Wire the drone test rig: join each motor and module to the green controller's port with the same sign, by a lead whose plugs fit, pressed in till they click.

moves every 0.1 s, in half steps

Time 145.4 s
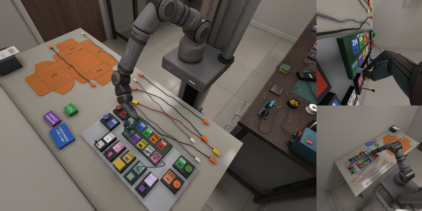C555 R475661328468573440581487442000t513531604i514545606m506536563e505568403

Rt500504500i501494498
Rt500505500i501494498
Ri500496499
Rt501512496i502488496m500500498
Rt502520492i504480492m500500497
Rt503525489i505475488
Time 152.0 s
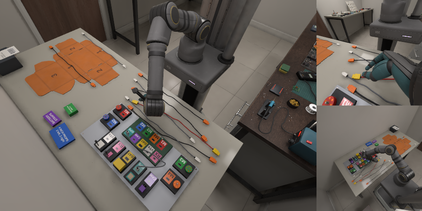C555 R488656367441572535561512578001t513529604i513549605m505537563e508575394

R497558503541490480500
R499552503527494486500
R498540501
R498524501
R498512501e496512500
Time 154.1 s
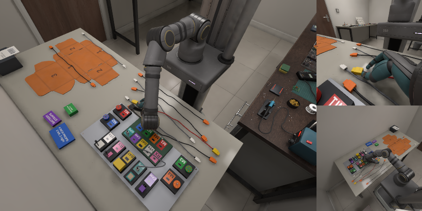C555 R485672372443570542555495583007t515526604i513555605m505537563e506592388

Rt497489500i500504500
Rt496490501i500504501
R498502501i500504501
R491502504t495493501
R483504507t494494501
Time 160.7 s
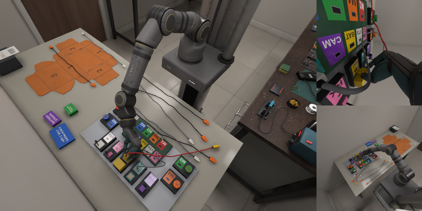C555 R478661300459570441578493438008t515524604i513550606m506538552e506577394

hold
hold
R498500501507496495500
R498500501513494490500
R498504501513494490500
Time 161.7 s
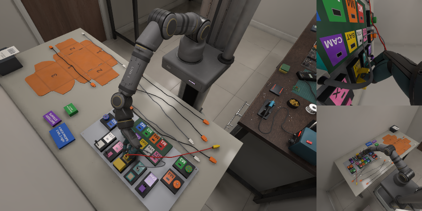C555 R478662300465575444579492439008t514524604i513550606m506538552e507579392

hold
Rt502512497i502488496
Rt503514496i502486495
Rt503516495i502483494
Rt503518494i503481493
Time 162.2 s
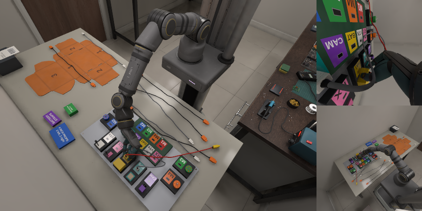C555 R478663301465575444578490438007t515524604i513550606m506538552e506580392

Rt503520493i504480492
Rt503522492i503478490
R498504501i502477489
Ri504478490
Rt502521492
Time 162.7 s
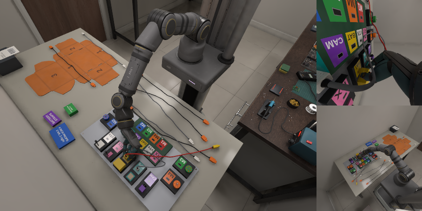C555 R478663301465575444578490438007t515524604i514550606m506538552e506580392

hold
hold
hold
R498504501498500501500t503524490i504475488
R499506503497498503500t503527489i504473487
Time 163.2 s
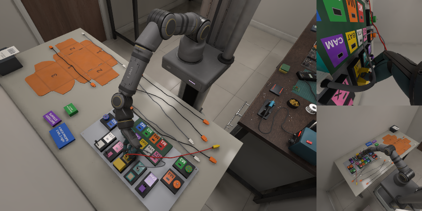C555 R478663301465575443578490438007t516525604i513550606m506538552e506580393

R497508503494500502500i505473486
R497510503496502500500t503527488
R496510502
Rt500527489i506470485
hold
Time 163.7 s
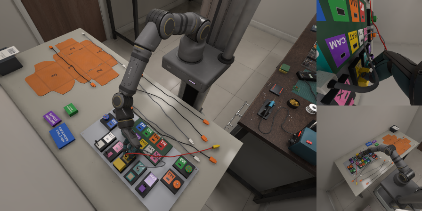C555 R478663301464573442578489438006t514525604i513550606m506538552e505580393

hold
R498506501500500500500
Rt502527489i506468484
hold
hold
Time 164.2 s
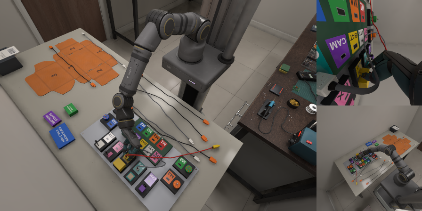C555 R478664301464573441578488438006t513525604i513550607m506538552e505581393

hold
Rt503528488i506468483
R494510502500502500500t504532486i507465480
R493516503497504499500t504532485i507464479
R491522504497506497500
R491526504t505532485i508463479
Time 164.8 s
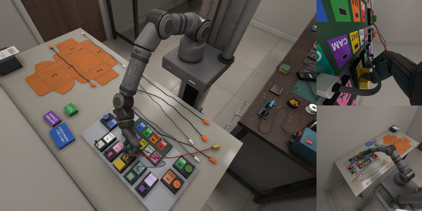C555 R478664301464572441577487438006t512526604i513551607m506538552e504581394

R490526502
R490526502
R492524501
R492522501
R492522501
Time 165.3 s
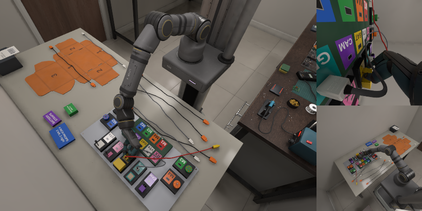C555 R477666301464572440576486437004t508529603i513553607m506538552e503583394

hold
Rt509530486i509460478
hold
hold
hold
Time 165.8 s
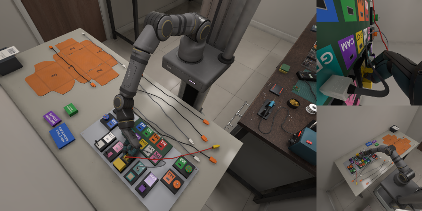C555 R477666301464572440576486437003t507530603i512554607m506538552e503583394

R499504498508494508500t509526488i508461480
R505494496514486513500t508522491i507465484
R507490495515486515500t508519494i506468487
R505492496511488510500t506518494i505471488
R503494497505494507500t505518494i505474490
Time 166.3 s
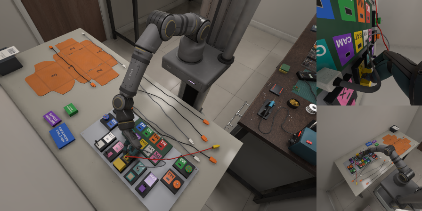C555 R478665301463573443581495441006t510526604i513551607m506538552e506581392

Rt504519494i504476491
Rt504518495i504477492
Rt503518495i504478492
R500498500i504479492
Rt501517496i503482494
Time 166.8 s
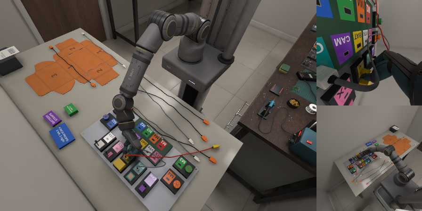C555 R478665300462573443582497442008t512523605i513549607m506538552e507580391

Rt501513497i502487496
Rt501512497i502488496m500500501
R500496500t502516496i503483495
R500488500501500497500t501517495i503482494
R500480500500502496500
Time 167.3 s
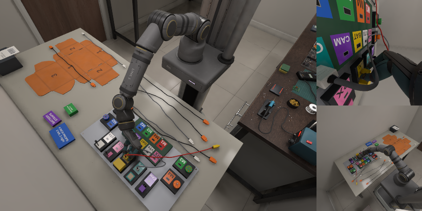C555 R478665301462573443582497442008t513523605i513549607m506538553e507580392

R500474500499504494500t501520494i503480492
R499478503499504494500t502518495i503482493
R496484502501504493500i503482494
hold
R498496501500502496500
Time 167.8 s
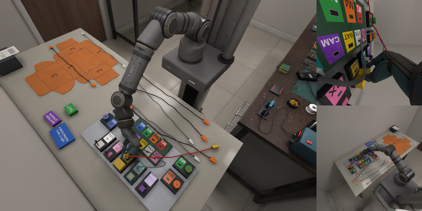C555 R478661300464575444580494440006t509523605i520547607m506538553e508578392

hold
Rt508517496i494485494
Rt511517496i494485494
hold
Rt512519495i500485494
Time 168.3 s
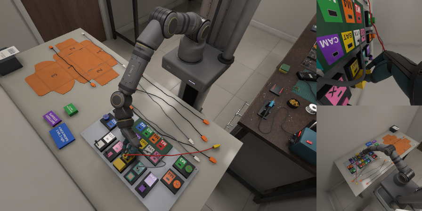C555 R478660300465575444579493440008t511521606i514547606m506538553e507578392

hold
Rt503520494i502485495
Rt499519494
Rt497517495i502482494
R501496502
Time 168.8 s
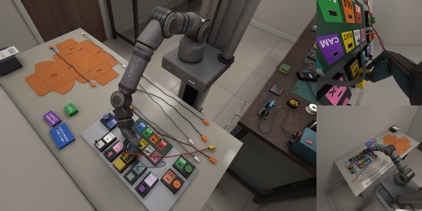C555 R478660300465575444579493440008t515523606i513549607m506538553e507578392

R502486506
R507472510498500501500
R516452521496502506500
R528438534494504511500
R536438543493506518500
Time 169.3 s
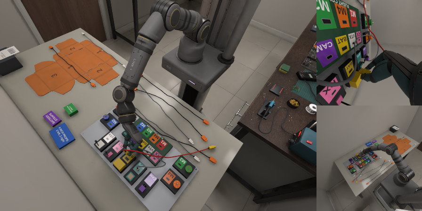C555 R480654303462573443579494439008t513522605i513548607m506538553e509571396

R539448549493508525500t500520494i503482493
R537460551498508531500t501522493i504479492
R536468552504508535500t501524492i504477490
R536474552511506541500t504526491i504474489
R535478555518506542500t505528490i505472487
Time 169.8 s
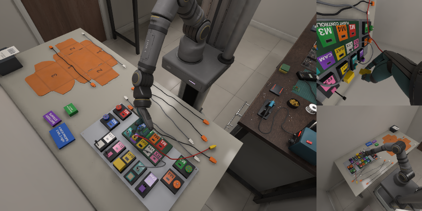C555 R487645314444562446575511435007t510523605i513548607m506538553e518556405

R533480560529504546500t506530488i506470485
R531482563538504547500
R528484564550500546500
R525488563557498541500
R519492564564496538500
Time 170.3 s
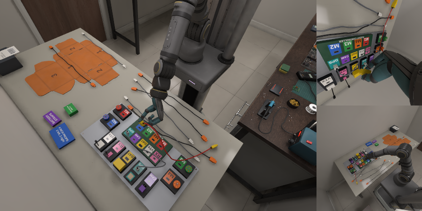C555 R493641327424553462564551443007t510523605i513548607m506538553e534546410

R514496562565494535500e522492510
R508500560568492532500
R506502559568488525500
R500506556569484518500
R498508555570480511500
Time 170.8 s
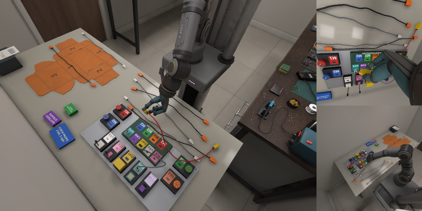C555 R496641341415549481552583481007t510523605i513548607m506538553e536546410

R493510555570478505500
R491514554569478498500
R488516553569478494500
R485518550570476490500
R480520550568476486500t505524492i504477490m500500499
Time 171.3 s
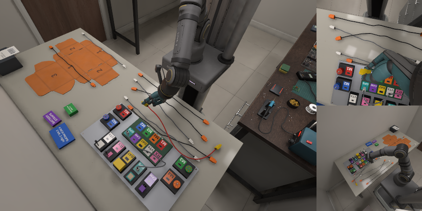C555 R494644353418556494552579532007t510523605i513548607m506538553e531550405

R478522549568476481500t504517495i503484494
R475526548567476480500
R472530547567476478500i502483494
R467536545566476476500t504517496
R464542544565478474500
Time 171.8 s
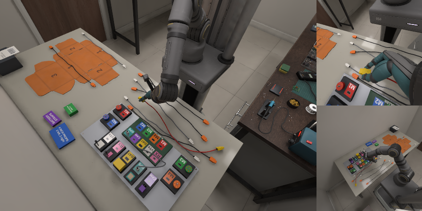C555 R489650363427567510551545573007t510524605i516549607m506538552e524559396

R460550543565478474500
R456558543563480475500
R455570541553484477500
R457578536542488482500
R467572525526492489500
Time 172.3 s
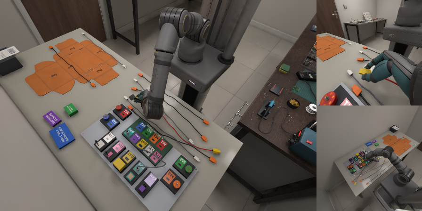C555 R481663372437571531545500590007t510523605i516549607m506538552e516577386

R480558515t505517495
R490538507
R497522503
hold
Rm500500501
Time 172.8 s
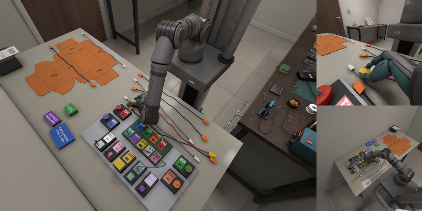C555 R479671374438571534543495590007t513524605i516549607m506538552e514584384

Rt502512497i499487496m500499503
Rt501503499i498499498m500499505
Rt500498499i499508498m500499508
Rt499497499i500508498m500499507
Rt498497499i499508498m500499504
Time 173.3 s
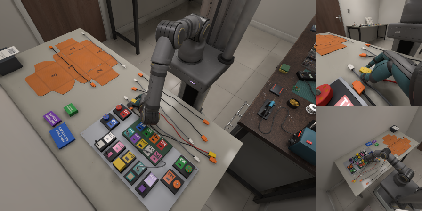C555 R479672374438571534543495590010t514523604i514555605m506536560e514584384

Rt498497499i499504499m500500502
Rt498497500
R498498501t498497500i500499500
R500492500i500499501
R504484498t498498501
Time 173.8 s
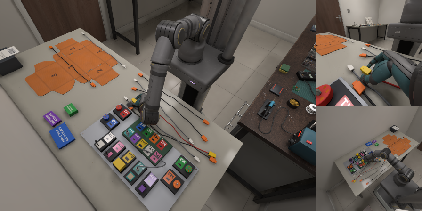C555 R478671374438571534543495590015t513520604i513559605m506536562e514584384

R513476494t499500501
R522472490t500501500
R531472486t501502500
R536476487
R532482488
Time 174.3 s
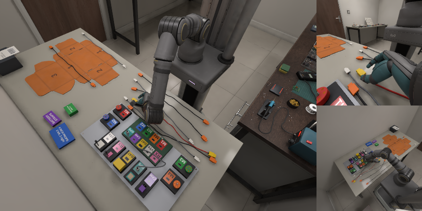C555 R483666372438571533543495590014t512520604i513558606m506536562e516580384

R525486492
R515492494
R507496497
hold
hold
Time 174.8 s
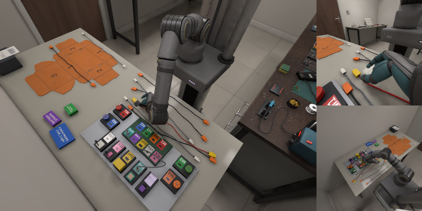C555 R487665371438571534543495590014t513521605i513558606m506536562e518579384

hold
R495500498499508498500
R493502494499516498500
R489502490498530496500
R489504490498538496500
R487502490498544494500
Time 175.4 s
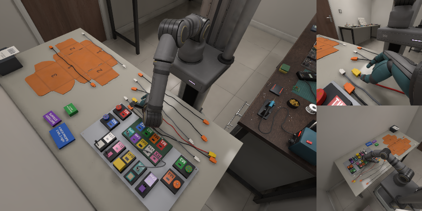C555 R486665370444572541555495583014t513521605i513558606m506536562e515583383

R489502494496546495500
R489502496496546495500
R488504498497546497500
R486506502497544497500
R482508508497540497500
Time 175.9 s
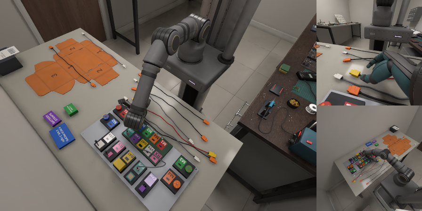C555 R484666369463574555579494561014t513521605i513558606m506536562e510592384

R479514518497528499500
R476520526
R478526529
R481528528
R486526519
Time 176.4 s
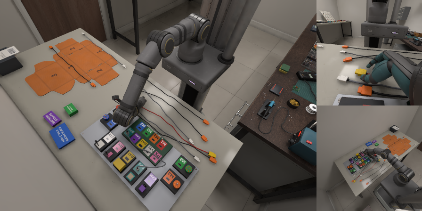C555 R480670373470575559586495551014t513521605i513558606m506536562e506596387

R492520512
hold
R499508503499500498500
Rt497503500i500494500
hold
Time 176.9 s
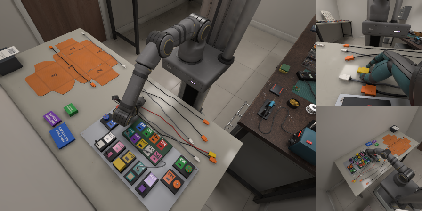C555 R479672375470575559586495551012t516522604i513557606m506536562e505597387

Rt497504500i500494500
Rt497504500i500492499
Rt497504500i500492499
Rt497505500i501491499
Rt497505499i500492498
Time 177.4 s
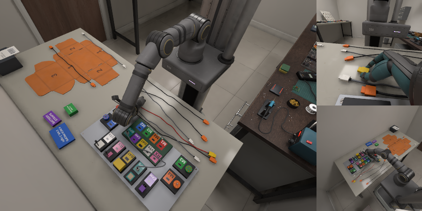C555 R479672375470575559586494551007t516525605i513553607m506536562e505597387

Rt498513495i502485494m500500498
Rt499520492i503478490m500500497
Rt499522491i504478490
R499506503t499521492m500500497
Rm500500497
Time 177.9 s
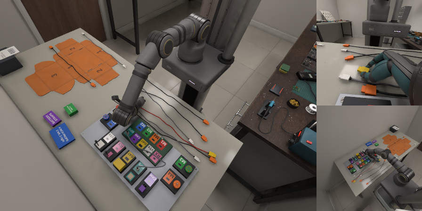C555 R479672375470575559586495551005t516526604i514551605m506536558e505597387

hold
Ri504480491m500500497
hold
hold
R499498498497500503500i504480492m500500498
R501488497491504508500
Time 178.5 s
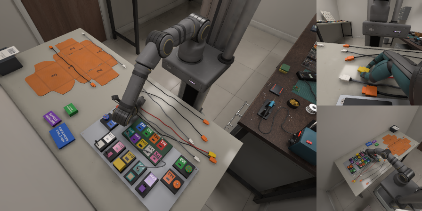C555 R479672375470575559586494551006t516526604i513551605m506537555e505596387

R500470491483508521500
R503452486472512532500t499518493i503482493m500501499
R506444478464516542500t499511496i502488496
R505444472457518547500t499509497i502490497
R507452466453520548500
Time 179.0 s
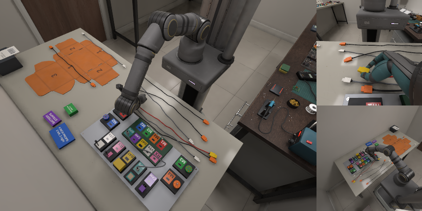C555 R479664371457577547588524542007t515525604i513552605m506538553e508578392

R507458462453522548500
R508464457453522547500
R506468454451522547500
R505470452447520545500
R505474452447520543500
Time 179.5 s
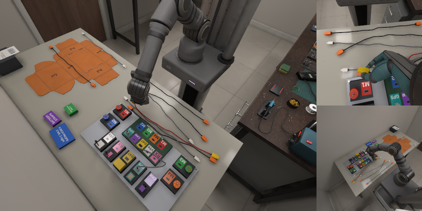C555 R480656362436571529576563513007t515525604i513552606m506538553e517561399

R506476449445518539500
R505480446442518538500
R505482441440516533500
R504484439438516527500
R504484439434512520500i501490497
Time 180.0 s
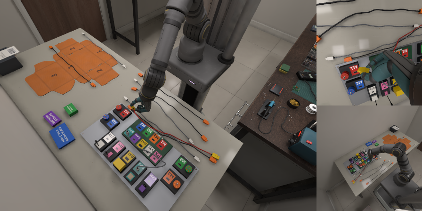C555 R481651350421560511556579473007t515525604i513552606m506538553e527552403

R503486437433508512500t501512496i502488496
R502488438432504503500t501511497i502489497
R501492436433500496500t500510497i501490497
R501494436434494489500t500512497i501488496
R500496435435490485500t501514496i502485495
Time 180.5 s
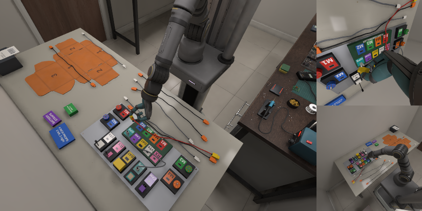C555 R481649335419557485552558437007t515525604i513552606m506538553e533550404

R495498433437486479500t501516495i503484494
R493502429440482476500t501518494i503482493
R492504425447478468500t501520493i503480492e428542485
R492510425456476464500t502521492i504479491e421552484
R489516424468474462500e421564480
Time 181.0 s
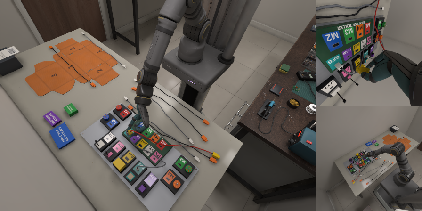C555 R481650319434558453567518428006t515526604i513552605m506538553e522556401

R485524426477476462500
R484534428487480471500
R482542434494486481500
R485544445
R485540461500496496500
